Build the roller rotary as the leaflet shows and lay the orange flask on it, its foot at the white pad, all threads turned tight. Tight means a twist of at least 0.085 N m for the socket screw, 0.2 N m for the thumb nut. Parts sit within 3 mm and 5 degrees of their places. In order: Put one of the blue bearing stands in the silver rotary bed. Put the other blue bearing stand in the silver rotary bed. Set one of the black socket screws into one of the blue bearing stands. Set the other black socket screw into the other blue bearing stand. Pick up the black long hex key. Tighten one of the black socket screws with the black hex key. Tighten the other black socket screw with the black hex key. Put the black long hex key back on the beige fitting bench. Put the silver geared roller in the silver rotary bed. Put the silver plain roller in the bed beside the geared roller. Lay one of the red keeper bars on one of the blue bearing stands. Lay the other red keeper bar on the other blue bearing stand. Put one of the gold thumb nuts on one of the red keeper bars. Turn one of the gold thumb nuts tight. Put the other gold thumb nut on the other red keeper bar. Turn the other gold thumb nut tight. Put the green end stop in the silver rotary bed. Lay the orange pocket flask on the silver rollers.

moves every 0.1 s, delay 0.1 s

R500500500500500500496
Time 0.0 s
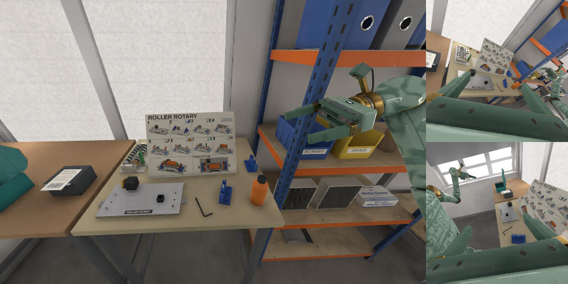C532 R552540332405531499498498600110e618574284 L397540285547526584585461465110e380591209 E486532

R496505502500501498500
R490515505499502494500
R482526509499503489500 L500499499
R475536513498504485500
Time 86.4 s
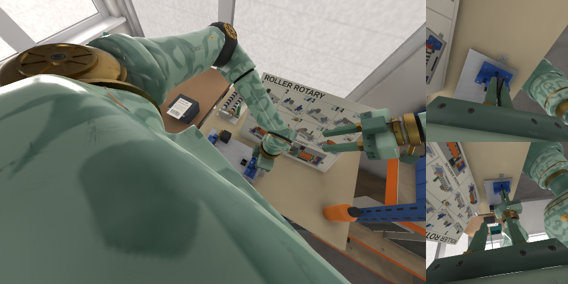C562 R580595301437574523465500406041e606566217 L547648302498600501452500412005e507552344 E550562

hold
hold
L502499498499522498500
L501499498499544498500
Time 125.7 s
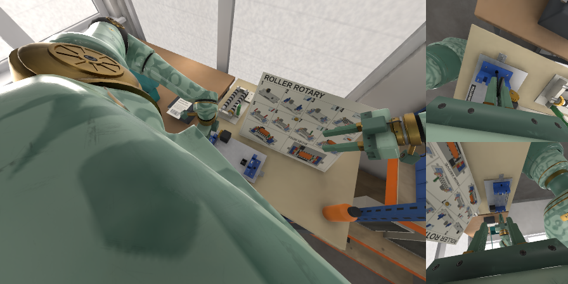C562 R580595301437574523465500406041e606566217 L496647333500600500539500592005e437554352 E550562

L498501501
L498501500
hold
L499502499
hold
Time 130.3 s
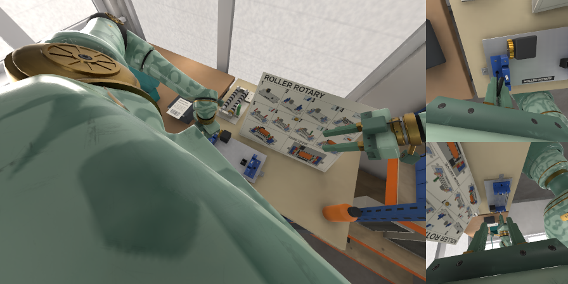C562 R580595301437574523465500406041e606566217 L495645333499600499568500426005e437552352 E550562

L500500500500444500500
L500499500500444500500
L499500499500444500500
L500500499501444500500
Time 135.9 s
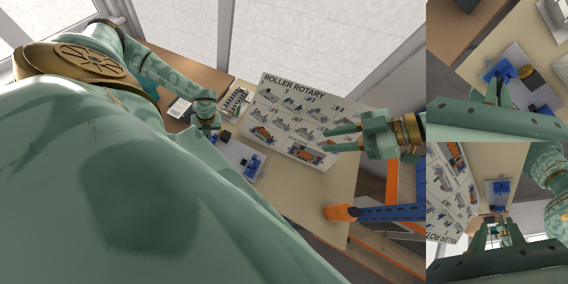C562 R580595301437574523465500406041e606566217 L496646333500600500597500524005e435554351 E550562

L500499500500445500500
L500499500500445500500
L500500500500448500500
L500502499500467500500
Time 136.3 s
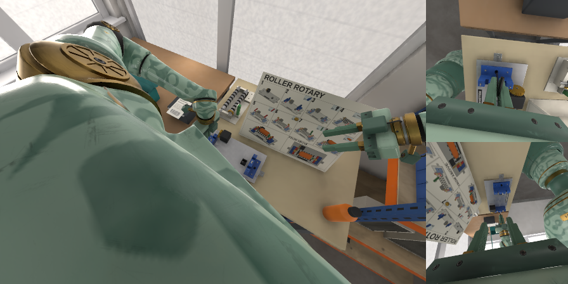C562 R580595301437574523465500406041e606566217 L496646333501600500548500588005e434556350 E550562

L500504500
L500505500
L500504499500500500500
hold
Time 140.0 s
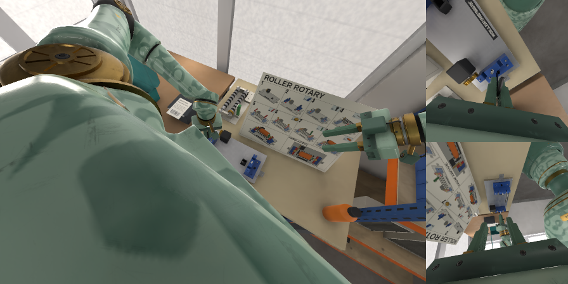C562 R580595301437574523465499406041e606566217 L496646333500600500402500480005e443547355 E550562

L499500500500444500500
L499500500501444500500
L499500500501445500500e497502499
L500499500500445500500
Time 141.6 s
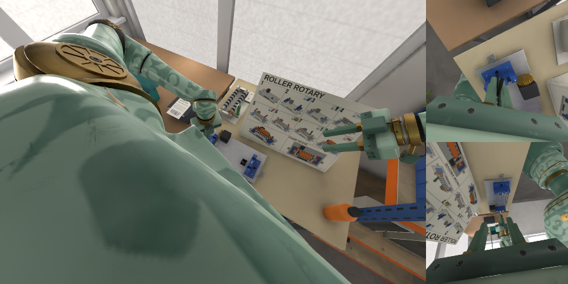C562 R580595301437574523465500406041e606566217 L496646333500600499590500544005e435555350 E550562

L500500500500448500500
L500501500500468500500
L500503499500489500500
L500505499500498500500
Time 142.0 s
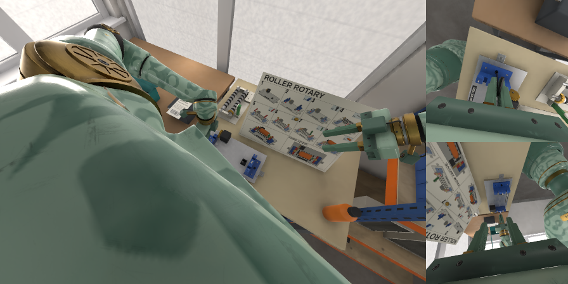C562 R580595301437574523465500406041e606566217 L496646333501600500541500591005e433557349 E550562

L500504500
L500502500
hold
hold
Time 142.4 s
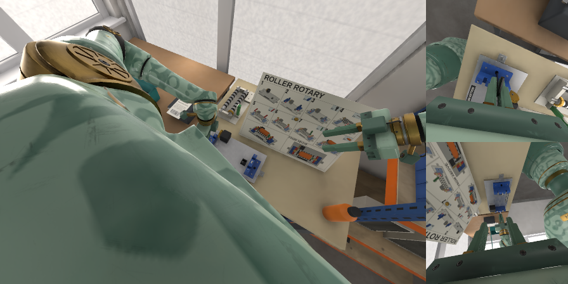C562 R580595301437574523465500406041e606566217 L496647333500600500539500592005e434557349 E550562

L499502500500525500500
L499502500500550500500
L498503500500558500500
L499503499500559500500e505495504
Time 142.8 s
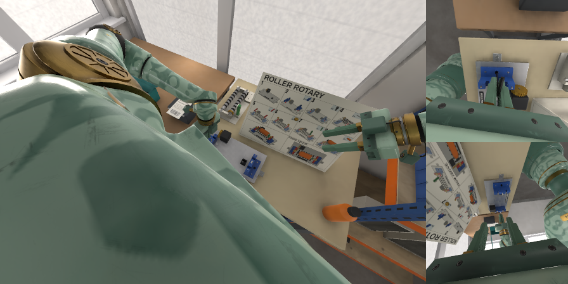C562 R580595301437574523465500406041e606566217 L496647333500600499577500564005e434557350 E550562

L500503499500559500500
L501503500500559500500
L500503502500559500500
L500503503500559499500
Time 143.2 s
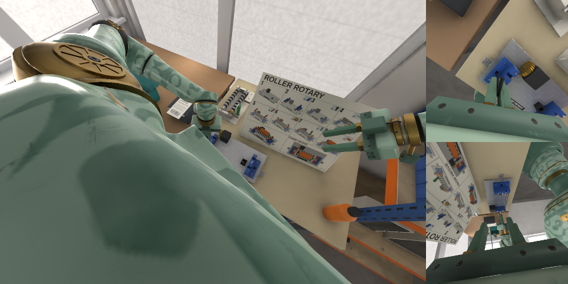C562 R580595301437574523465500406041e606566217 L496648333499600499596500471005e437555351 E550562

L499503502500560499500e505494504
L499501501500560499500
L500500501500559500500
L501500501501554500500
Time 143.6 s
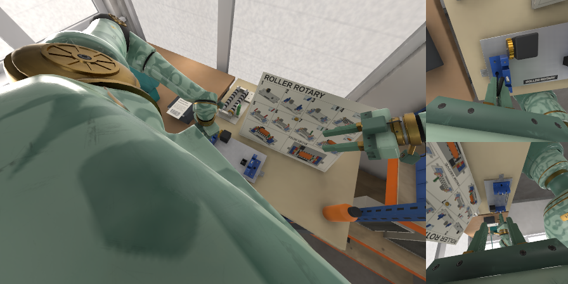C562 R580595301437574523465500406041e606566217 L495648333499600499546499411005e438552352 E550562

L501500501501534500500
hold
hold
hold
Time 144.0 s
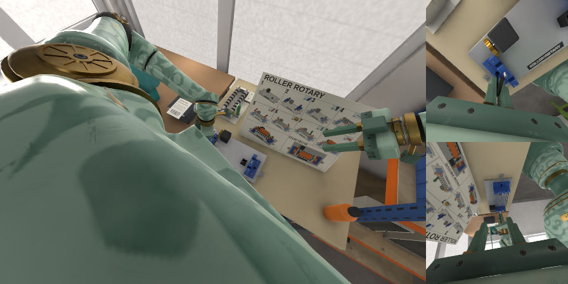C562 R580595301437574523465500406041e606566217 L495648333498600500507500400005e440552353 E550562

L501500500500523499500
L501500500500546499500
L501500500500553499500e506492504
L501500500500553499500
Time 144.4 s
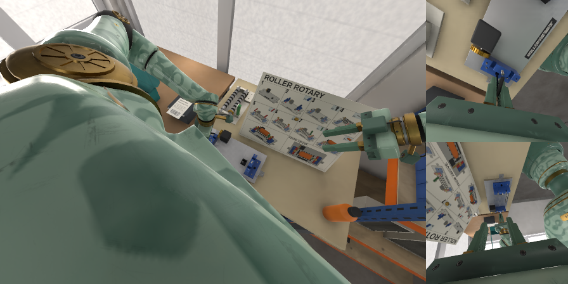C562 R580595301437574523465500406041e606566217 L495648333499600500463500407005e440551353 E550562

L502499500500554499500
L502499500500554499500
L502499500500554499500
L502499500500550499500
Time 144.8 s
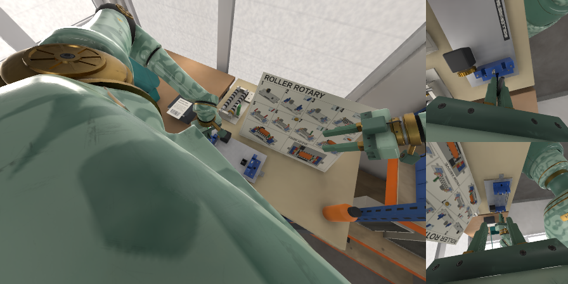C562 R580595301437574523465500406041e606566217 L495648333499600500404499473005e443548355 E550562

L502495500500528499500
L502491500500502499500e499493501
L502493500501474499500
L500497500500454500500
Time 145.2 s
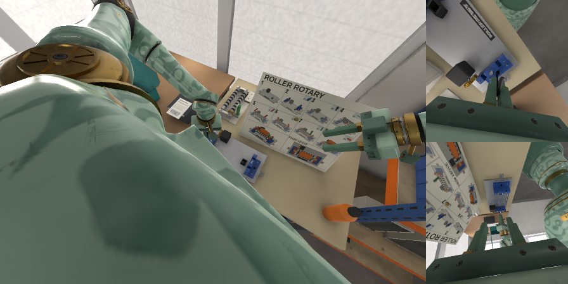C562 R580595301437574523465500406041e606566217 L496646333500600501401500489005e443546355 E550562

L499500500500446500500
L498500500500444500500
L499500500500444500500
L500500500500444500500
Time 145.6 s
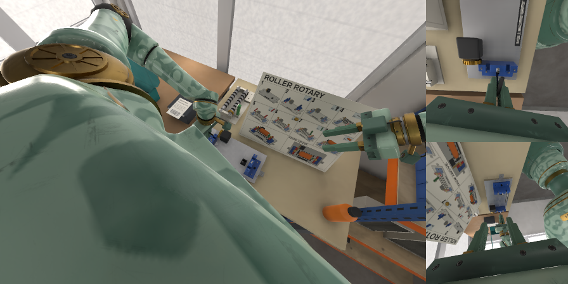C562 R580595301437574523465500406041e606566217 L496646333499600500449500414005e440549354 E550562

L499499499501444500500
L499499499501444500500e497503498
L499500499500444500500
L500500500500444500500
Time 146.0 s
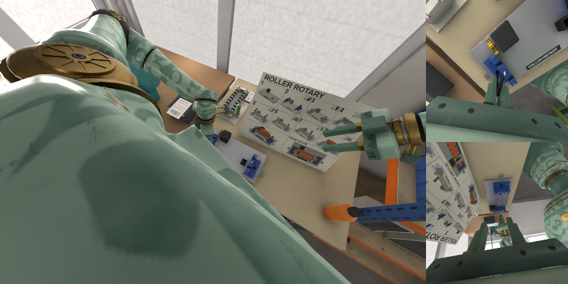C562 R580595301437574523465500406041e606566217 L496646333499600500521500402005e439551353 E550562

L500500500500445500500
L500500499500445500500
L499500499501444500500
L500499499501444500500
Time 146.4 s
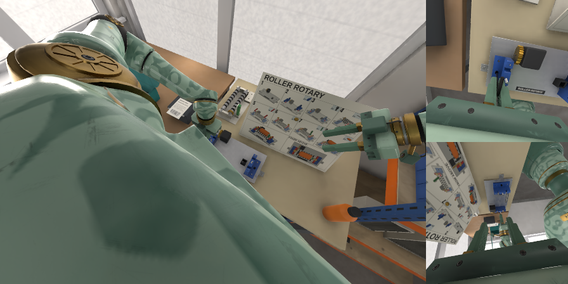C562 R580595301437574523465500406041e606566217 L495646333499600499587500451005e437553352 E550562

L500499499500444500500e498501499
L500500500500444500500
L500500500500444500500
L500500500500444500500
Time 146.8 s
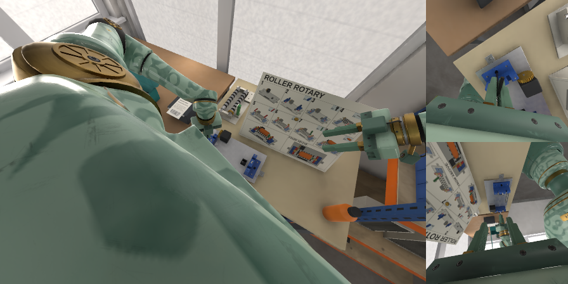C562 R580595301437574523465500406041e606566217 L496646333500600499594500534005e435554351 E550562

L500500500500444500500
L500500500500448500500
L500502500500468500500
L500504499
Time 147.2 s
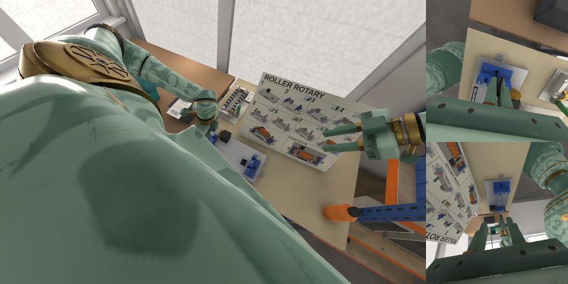C562 R580595301437574523465500406041e606566217 L496646333501600499543500590005e434556349 E550562

L500504499
L500503500501500500500
L500503500
L500503500500500500500
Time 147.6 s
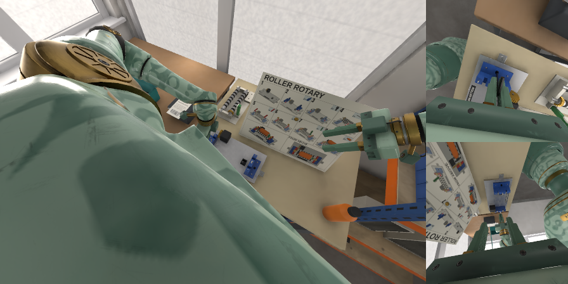C562 R580595301437574523465500406041e606566217 L496648333501600500539500592005e434557350 E550562

hold
hold
L499502499500524500500
L499502499500548500500e506495504
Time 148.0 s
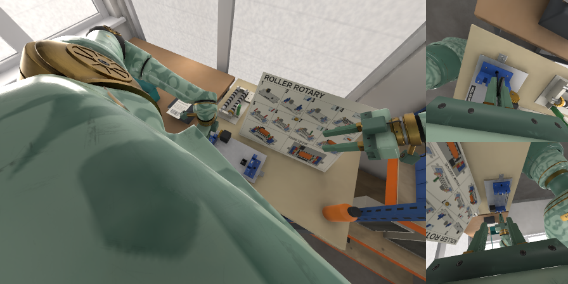C562 R580595301437574523465500406041e606566217 L496648333501600500543500590005e434557349 E550562

L500502499499557500500
L501502501499558500500
L500502501500557500500
L498502502500557499500
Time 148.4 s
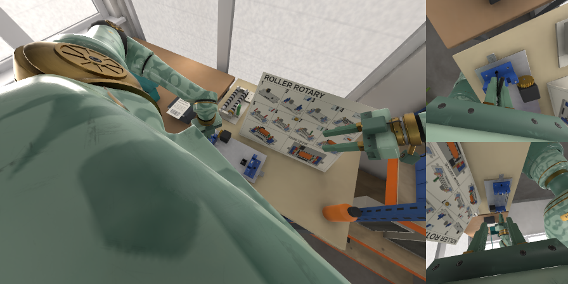C562 R580595301437574523465500406041e606566217 L496648333500600499598501518005e436555351 E550562

L498502501500558499500
L498502499501558500500e506496503
L501501499500557500500
L502501499499557500500
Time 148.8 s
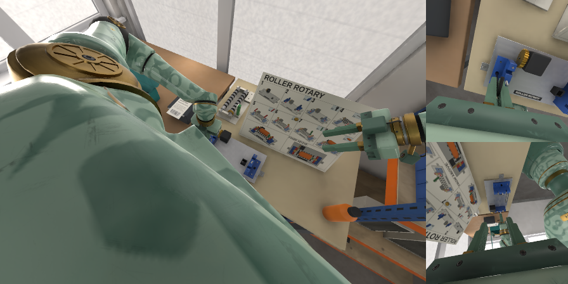C562 R580595301437574523465500406041e606566217 L495648333499600500583501445005e437554352 E550562

L502501500499557499500
L501501501499558499500e505493504
L500501501500558499500
L500501501500557499500
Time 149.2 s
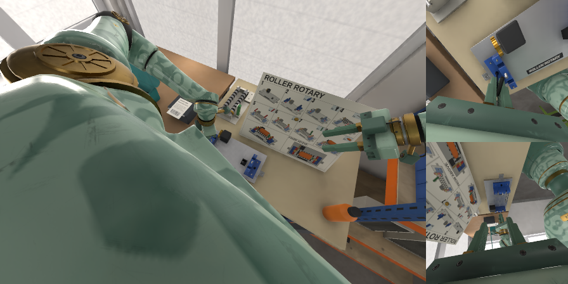C562 R580595301437574523465500406041e606566217 L495648333499600500501500400005e440551354 E550562

L500502500500557499500
L501502499500557499500
L503502499500557500500e511494505
L504502500499557500500
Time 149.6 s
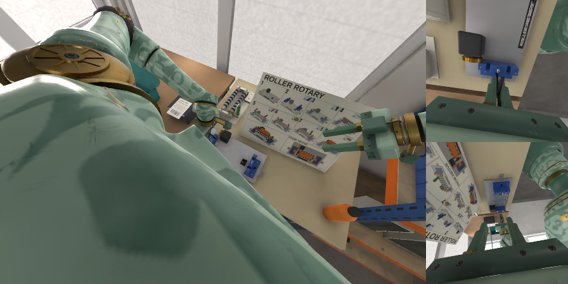C562 R580595301437574523465500406041e606566217 L495648333499600501425500434005e443548355 E550562

L503502500499558499500
L502501500499554498500
L502497500500531498500e496499499
L502494500500503499500
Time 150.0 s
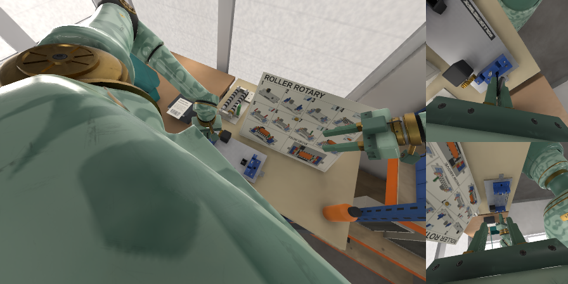C562 R580595301437574523465500406041e606566217 L495648333499600501400499496005e445546356 E550562

L500495500500474500500
L499497500500454500500
L498499500500446500500
L499500500500445500500
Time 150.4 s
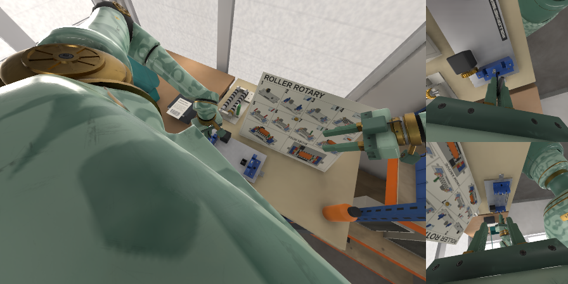C562 R580595301437574523465500406041e606566217 L496646333499600500418499443005e441548354 E550562

L500500500501444500500
L499500500501444500500e497501499
L499500499501444499500
L500499500500444500500
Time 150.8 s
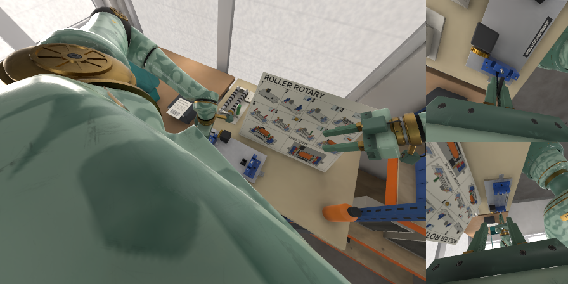C562 R580595301437574523465500406041e606566217 L495646333499600500489500401005e439550353 E550562

L499500499500444500500
L499500499500445500500
L500500499500445500500
L500500500501444500500e498502499
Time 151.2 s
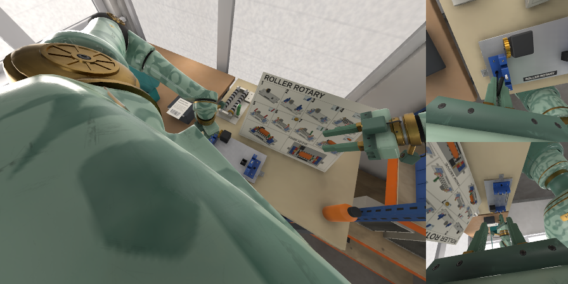C562 R580595301437574523465500406041e606566217 L495646333499600499568500426005e437552352 E550562

L500499500501444500500
L500499499500444500500
L499500499500444500500
L500500500500444500500
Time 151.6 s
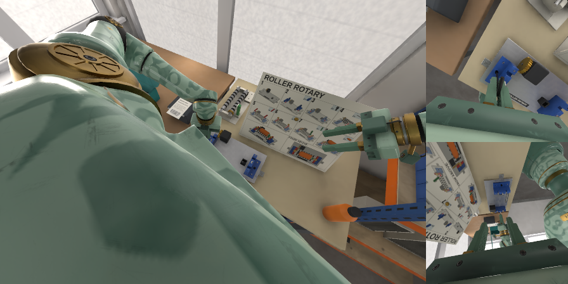C562 R580595301437574523465500406041e606566217 L495646333500600499600500492005e436553351 E550562

L500500500500444500500
L500500500500444500500
L500500500501444500500
L500500500501448500500
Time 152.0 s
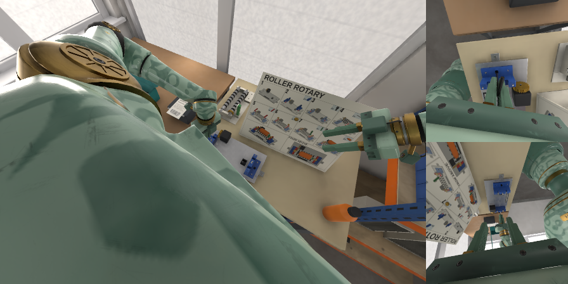C562 R580595301437574523465500406041e606566217 L496646333501600500563500577005e434556350 E550562

L500502499500468500500
L500504499
L500504500
L500503500500500500500
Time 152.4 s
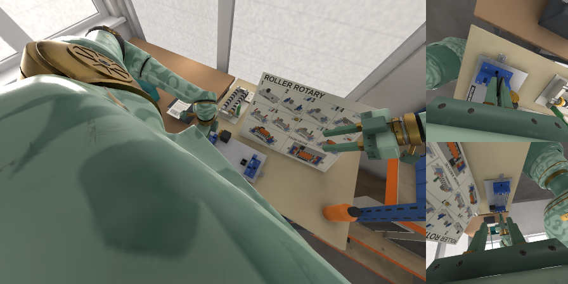C562 R580595301437574523465500406041e606566217 L496648333501600500539500592005e434557349 E550562

hold
hold
hold
L500502500500524500500
L500502500500548500500
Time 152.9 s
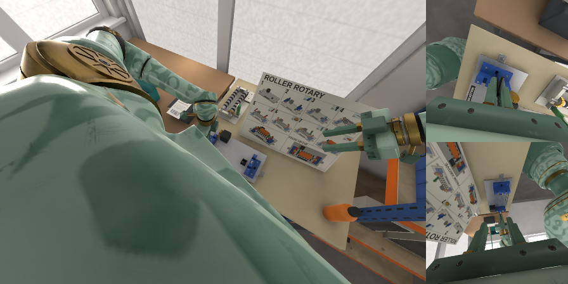C562 R580595301437574523465500406041e606566217 L496648333500600500539500592005e434557349 E550562

L499502501500556500500e505495504
L498502500500557500500
L498502500500557500500
L499502499500557500500
